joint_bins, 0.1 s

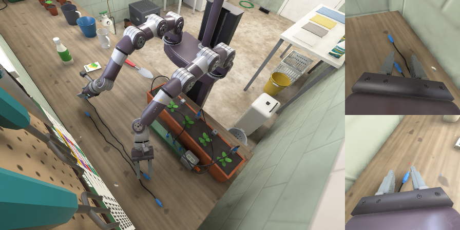R joints -7 76 2 53 -73 48 -64, 698 -276 941, 43 -67 -60, -84 -54 0, 44. L joints 0 74 14 35 -72 45 -76, 725 336 953, 47 66 -58, 82 -58 -1, 43. Torso joints 772. Base. Camera 794 479 1700, -44 -32 -84, -71 69 10

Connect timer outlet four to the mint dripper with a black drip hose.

129 130 127 126 128 128 127 119 128 129 129 128 126 128 130 117 128 128 128 128
